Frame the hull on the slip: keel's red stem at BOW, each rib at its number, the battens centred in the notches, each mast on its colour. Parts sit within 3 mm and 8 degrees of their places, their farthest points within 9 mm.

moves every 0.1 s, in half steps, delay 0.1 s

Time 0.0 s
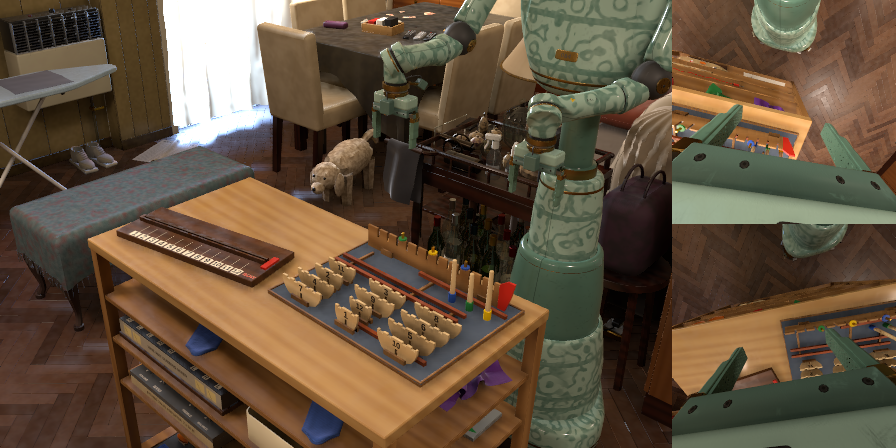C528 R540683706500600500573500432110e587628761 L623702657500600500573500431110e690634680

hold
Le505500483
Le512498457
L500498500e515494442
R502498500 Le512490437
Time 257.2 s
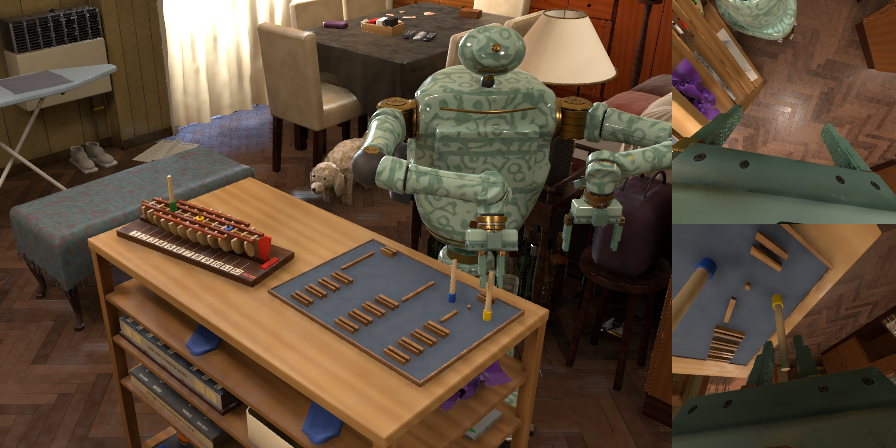C528 R590732603499588452600500498027e522677653 L661735653500600500600500500110e727676683

hold
hold
hold
hold
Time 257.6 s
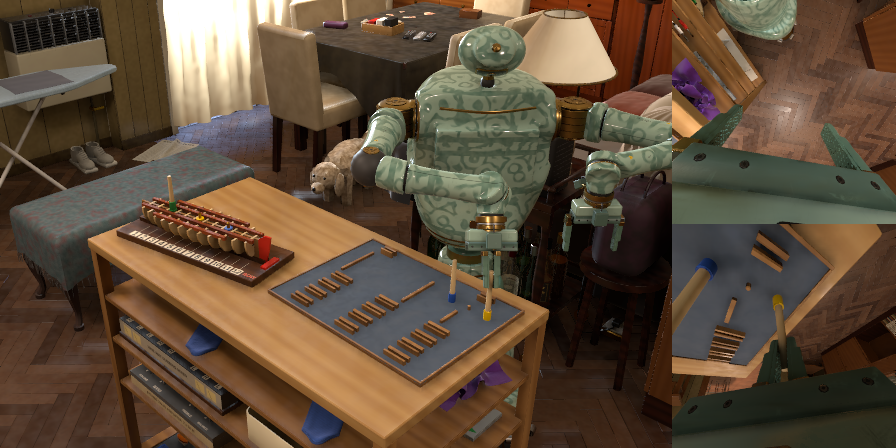C528 R589732603499588452600500498010e521678653 L661735653500600500600500500110e727676683

hold
R498482502
R493464503500502500500
R467456510500506500500
R438452516500512500500
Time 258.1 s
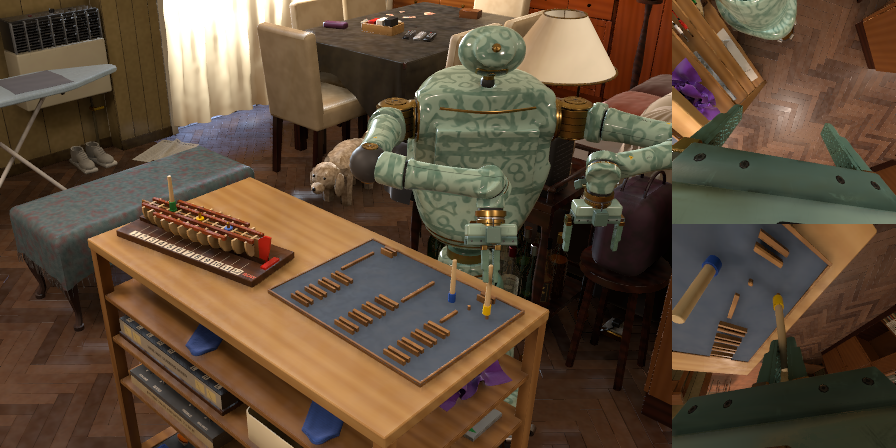C528 R588727604498588452600500497010e521675653 L661736653500600500600500500110e727676683

R417464522500518500500
R403478527500520500500
R396484530500522500500
R394484531502522502500
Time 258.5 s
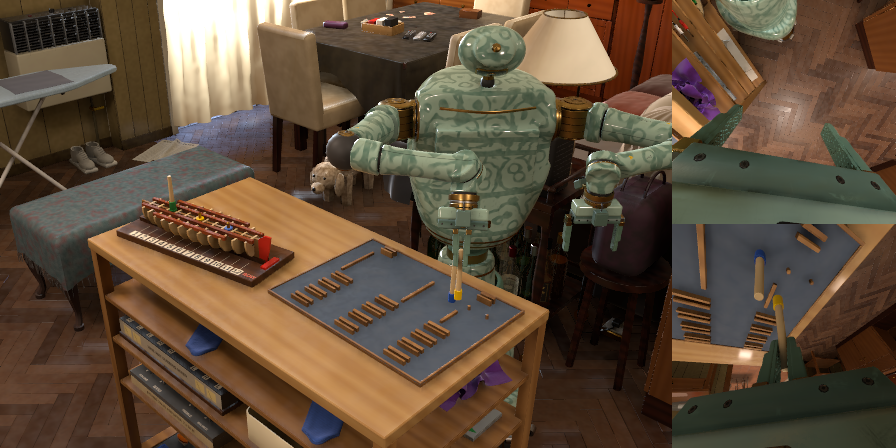C528 R569720609493588452599499484010e507669659 L661736653500600500600500500110e727676683

R394482531502522502500
R394482531500522502500
R394484533500522500500
R395484535500522500500
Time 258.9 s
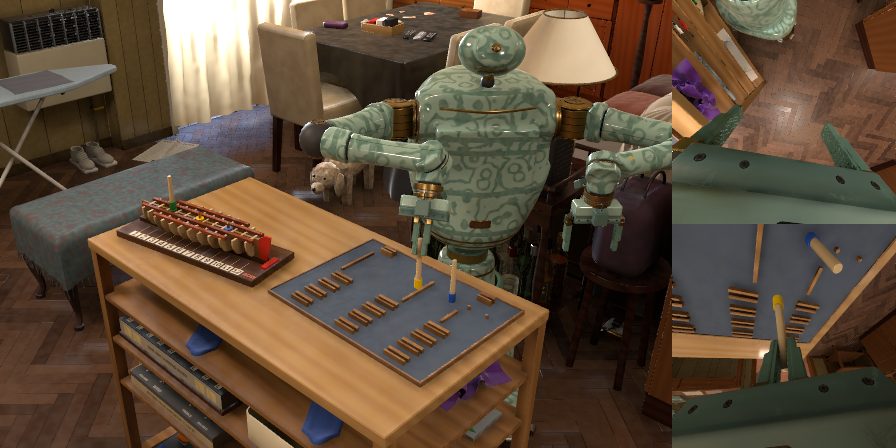C528 R546716616485588454595500468010e490666670 L661736653500600500600500500110e727676683

R397484536500522502500
R399484538500520502500
R398484540502520502500
R398486542502520500500
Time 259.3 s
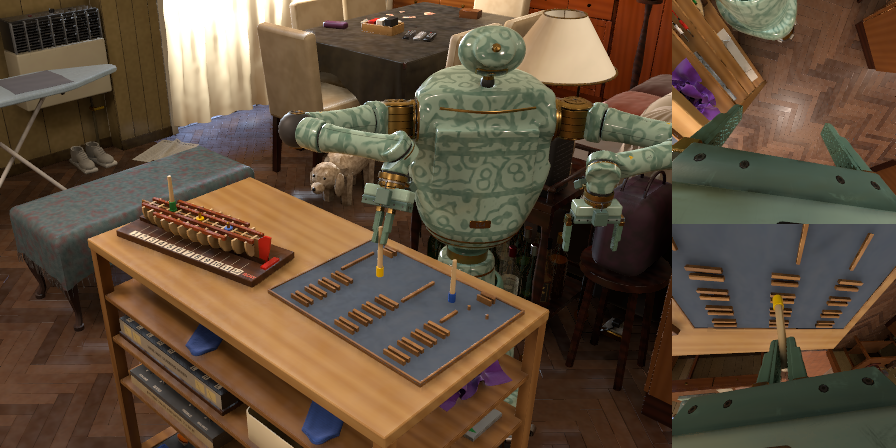C528 R523713624478588457589500454010e477666686 L661736653500600500600500500110e727676683

R400486544500520500500
R401486546500520502500
R401484548500520502500
R403486547500520502500
